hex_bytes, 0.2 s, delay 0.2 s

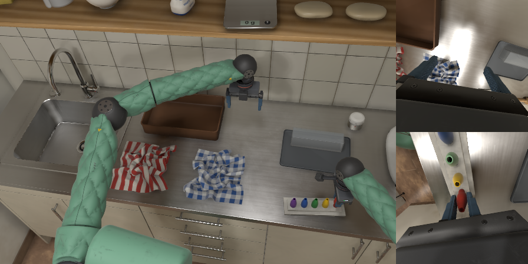R 392 1289 645, 1 100 0, 7 0 100, 24. L 77 1133 999, 0 100 0, 98 0 -20, 110. Base. Camera 1351, -8 79 61, 100 10 0

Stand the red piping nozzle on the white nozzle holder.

7FE80185E809805801A87800800800800800800000800800800
